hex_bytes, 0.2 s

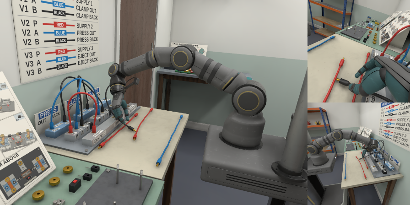R -90 359 843, 44 89 -11, -37 7 -93, 10, tips 13 23 104, 13 55 105, 5 36 62. Base. Camera 402, 2 31 95, 100 -7 0

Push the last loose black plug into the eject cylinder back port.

7D680385F8708F488BE17800800800800800800800800800800800800
